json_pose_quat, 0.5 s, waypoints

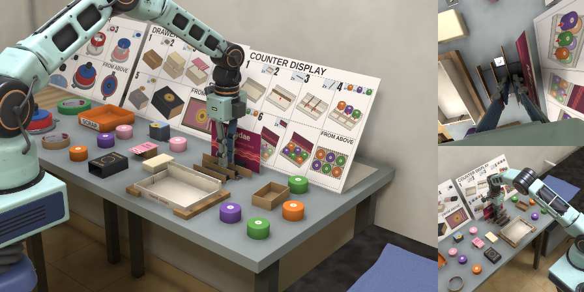R 650 9 36, 0 -1 -100, 100 5 0, 13. Base. Camera -462 -1049 739, 66 64 -40, 70 -71 0
{"arm": {"position": [0.650, 0.009, 0.036], "rotation": [0.001, 0.688, 0.725, -0.003], "gripper": 0.013}, "base": [0.000, 0.000, 0.000]}

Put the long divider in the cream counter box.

{"arm": {"position": [0.650, 0.010, 0.036], "rotation": [0.004, 0.687, 0.727, 0.002], "gripper": 0.000}}
